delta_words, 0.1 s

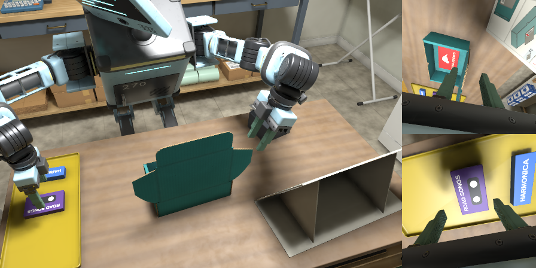R -448 731 542, 0 100 0, -29 0 96, 87. L 152 583 600, -34 93 -10, 35 2 -94, 41. Base. Camera 815, 0 68 73, 100 -1 0

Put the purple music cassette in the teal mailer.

R left 12 down 2 near 2 tipaway 0 L down 1 tipaway 0 B500500500
